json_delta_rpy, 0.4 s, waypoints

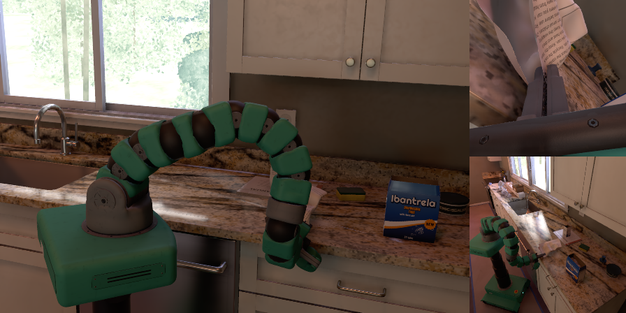R 578 -7 25, 73 69 -3, 35 -33 88, 2. Camera -260 -1191 619, 44 86 -26, 89 -45 3

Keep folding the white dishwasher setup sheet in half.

{"arm": {"position": {"x": 1.8, "y": -0.6, "z": 8.0}, "rotation": {"roll": 4.7, "pitch": 4.2, "yaw": 0.1}, "grip": 0.00}}
